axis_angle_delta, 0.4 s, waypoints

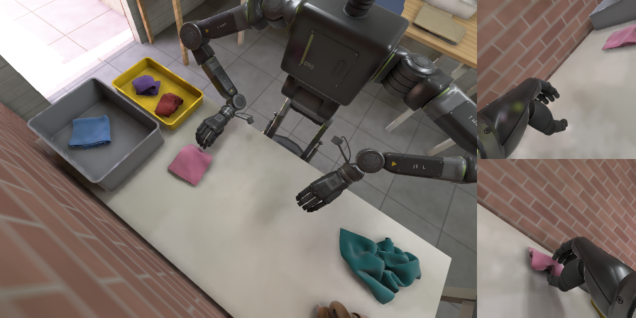R 395 -227 42, 75 1 -66, 66 1 75, 33, tips 15 23 125, 21 71 126, 4 71 125, -13 72 121, -27 73 109. L 376 202 153, 22 -10 -97, -90 37 -24, 49, tips 15 -15 124, 21 -79 125, 4 -80 126, -13 -79 121, -27 -82 109. Base. Camera 719 106 892, -38 -20 -90, -60 80 7

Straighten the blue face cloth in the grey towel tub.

right position: -1.8 0.0 1.0; rotation: -0.02 1.00 -0.01 2.5; gripper: 3.7; thumb: 0.0 -0.2 0.0; index: 0.0 0.2 0.0; middle: 0.0 0.2 0.0; ring: 0.0 0.2 0.0; little: 0.0 0.3 0.0
left position: 0.0 0.0 0.0; gripper: 5.0; thumb: 0.0 0.0 0.0; index: 0.0 0.1 0.0; middle: 0.0 0.0 0.0; ring: 0.0 0.1 0.0; little: 0.0 0.1 0.0
base: 0.0 0.0 0.0
